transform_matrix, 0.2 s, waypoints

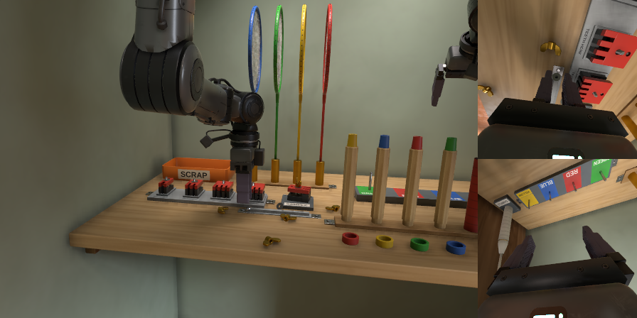R 460 -256 268, 57 -8 -82, 16 99 2, 94. L 365 219 39, 0 -1 -100, 100 1 0, 23. Base. Camera -450 80 318, 96 18 -22, 19 -98 1
right matrix: -0.807 0.160 0.569 0.460 0.141 0.987 -0.078 -0.256 -0.574 0.017 -0.819 0.268; gripper: 0.094
left matrix: -0.006 1.000 0.002 0.365 1.000 0.006 -0.009 0.219 -0.009 0.002 -1.000 0.039; gripper: 0.023
base: 0.000 0.000 0.000

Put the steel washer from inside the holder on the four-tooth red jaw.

right matrix: -0.803 0.156 0.575 0.460 0.136 0.988 -0.078 -0.255 -0.580 0.015 -0.814 0.268
left matrix: -0.005 1.000 0.003 0.365 1.000 0.005 -0.009 0.219 -0.009 0.003 -1.000 0.025
